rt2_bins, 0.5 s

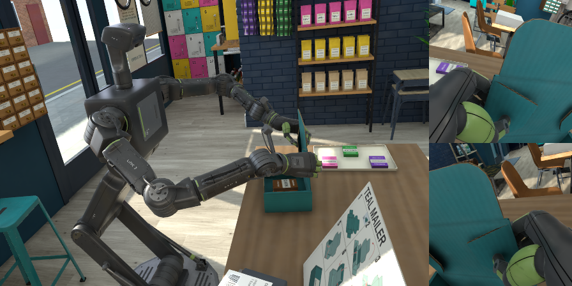R 656 -69 981, 4 81 -58, 99 4 12, 3, tips 16 45 118, 20 62 123, 4 65 123, -12 69 122, -28 71 109. L 635 83 980, 32 -74 -59, -94 -30 -13, 8, tips 15 -39 121, 21 -61 123, 4 -64 124, -13 -64 122, -28 -66 110. Base. Camera 692 -1099 1523, -28 87 -40, 96 26 -12

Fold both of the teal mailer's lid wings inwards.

0 131 132 126 137 134 134 255 128 130 127 129 125 127 128 125 128 128 121 127 128 121 128 132 124 126 117 131 120 255 127 128 129 128 132 128 128 131 128 129 131 128 129 132 128 128 128 128
